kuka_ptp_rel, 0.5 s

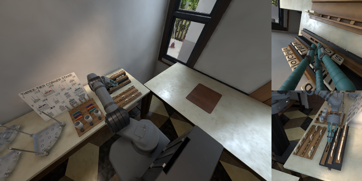R joints -25 30 79 47 -73 74 -57, 697 -189 71, -1 -70 -71, -87 36 -35, 10. Torso joints 770. Base. Camera -1 117 820, 49 -42 -76, -65 -76 0

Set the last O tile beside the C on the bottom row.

PTP_REL {A1 0.05, A2 -0.06, A3 0.10, A4 -0.10, A5 -0.10, A6 0.04, A7 0.05}
GRIP(25.6)
